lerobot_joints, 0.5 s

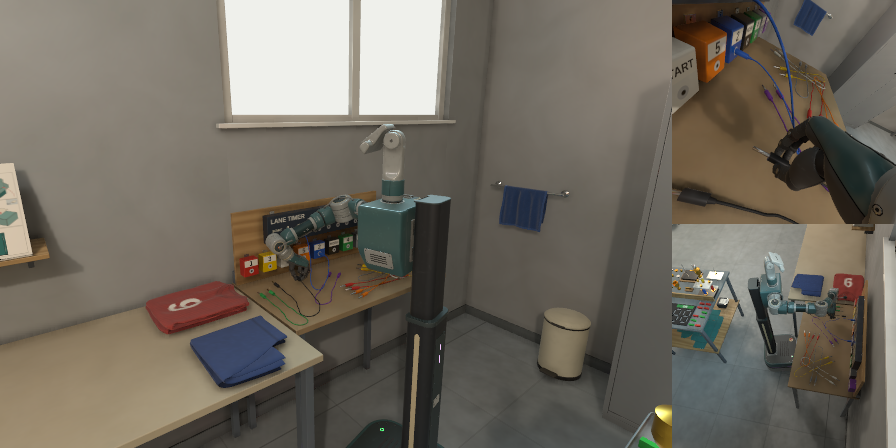R joints 85 7 -111 71 -96 108 3, 540 -53 863, 13 -11 -99, -43 -90 4, 9, tips 15 34 124, 23 58 125, 6 58 125, -10 42 56, -22 41 51. Torso joints 707. Base. Camera -601 1145 1556, 59 -76 -26, -79 -61 0
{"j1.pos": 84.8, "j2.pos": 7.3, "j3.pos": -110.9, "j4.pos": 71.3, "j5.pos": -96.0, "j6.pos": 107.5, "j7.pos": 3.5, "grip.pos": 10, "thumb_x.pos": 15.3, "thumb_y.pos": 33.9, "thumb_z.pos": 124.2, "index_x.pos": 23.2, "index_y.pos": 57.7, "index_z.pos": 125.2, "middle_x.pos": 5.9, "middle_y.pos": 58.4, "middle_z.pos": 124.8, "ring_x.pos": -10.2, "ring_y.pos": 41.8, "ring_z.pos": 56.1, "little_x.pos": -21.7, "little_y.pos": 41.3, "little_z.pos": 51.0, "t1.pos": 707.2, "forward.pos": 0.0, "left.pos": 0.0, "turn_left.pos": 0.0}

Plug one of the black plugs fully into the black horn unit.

{"j1.pos": 103.6, "j2.pos": 14.6, "j3.pos": -117.1, "j4.pos": 89.5, "j5.pos": -80.5, "j6.pos": 104.9, "j7.pos": 11.9, "grip.pos": 0, "thumb_x.pos": 16.7, "thumb_y.pos": 54.2, "thumb_z.pos": 117.3, "index_x.pos": 21.6, "index_y.pos": 48.0, "index_z.pos": 121.4, "middle_x.pos": 5.5, "middle_y.pos": 49.5, "middle_z.pos": 120.9, "ring_x.pos": -10.5, "ring_y.pos": 42.0, "ring_z.pos": 55.9, "little_x.pos": -21.2, "little_y.pos": 41.3, "little_z.pos": 50.8, "t1.pos": 705.5, "forward.pos": -0.1, "left.pos": 0.0, "turn_left.pos": 0.0}
